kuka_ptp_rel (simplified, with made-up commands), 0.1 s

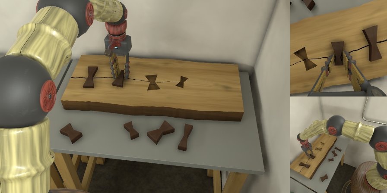R joints 7 32 46 48 0 54 9, 738 -83 900, 0 0 -100, 27 96 0, 32. Torso joints 263. Base. Camera -141 -229 1692, 69 4 -73, 4 -100 -2

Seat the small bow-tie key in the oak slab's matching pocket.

PTP_REL {A1 0.12, A2 -3.31, A3 1.23, A4 2.07, A5 0.03, A6 -1.74, A7 -0.63}
GRIP(38.8)
